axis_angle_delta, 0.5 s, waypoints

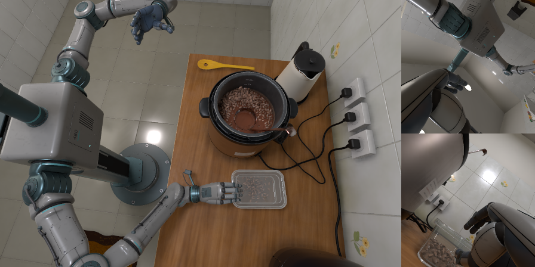R 663 -226 972, 86 -1 -51, 51 0 86, 40, tips 15 20 122, 21 75 123, 4 75 123, -13 75 120, -28 78 107. L 407 269 1242, 35 -90 26, 94 35 -4, 93, tips 15 10 122, 22 -104 119, 4 -105 123, -13 -105 120, -28 -102 98. Camera 550 -272 1754, -1 33 -94, 100 -5 -2

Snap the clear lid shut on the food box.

right position: 0.2 0.0 1.4; rotation: -0.07 -0.99 0.07 0.2; gripper: 4.0; thumb: 0.0 0.1 0.0; index: 0.0 0.1 0.0; middle: 0.0 0.0 0.0; ring: 0.0 0.0 0.0; little: 0.0 -0.1 0.0
left position: 0.0 0.0 0.0; thumb: 0.0 0.0 0.0; index: 0.0 0.0 0.0; middle: 0.0 0.0 0.0; ring: 0.0 0.0 0.0; little: 0.0 0.1 0.0
